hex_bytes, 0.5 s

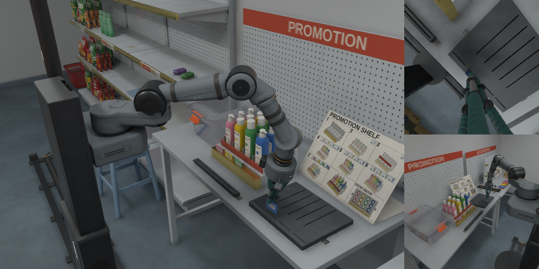R 210 879 1172, -11 97 21, 86 -1 50, 6. Base. Camera 944, -2 45 89, 100 5 0

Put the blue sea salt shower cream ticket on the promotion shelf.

CC98D676E7ED8A57F0FFE800800800
